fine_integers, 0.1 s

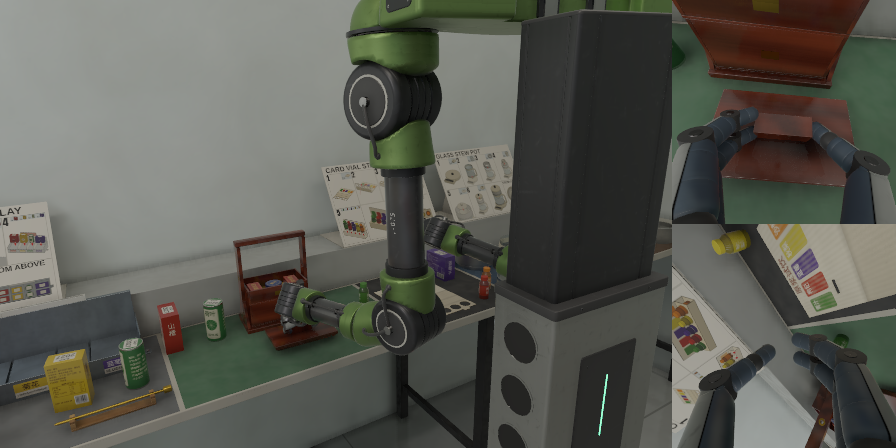R 609 -128 166, 70 9 -71, -67 42 -61, 18, tips 0 -18 146, 12 17 147, -12 17 147. L 534 247 47, 73 0 -68, 0 -100 0, 54, tips 0 35 145, 12 -36 147, -12 -36 146. Base. Camera -577 626 664, 88 -39 -27, -42 -91 -4
60925,-12811,16591,-13303,19993,-4444,1807,0,-1818,14572,1152,1680,14690,-1151,1719,14672,53435,24720,4670,-28772,62,-12563,5406,0,3527,14472,1151,-3591,14663,-1152,-3587,14649,0,0,0

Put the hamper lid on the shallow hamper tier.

60892,-12826,16602,-13301,19992,-4443,1787,0,-1812,14576,1151,1696,14698,-1151,1732,14680,53426,24922,7994,-28785,45,-12587,3949,0,1358,13980,1151,-1693,14337,-1151,-1709,14318,-1,8,2
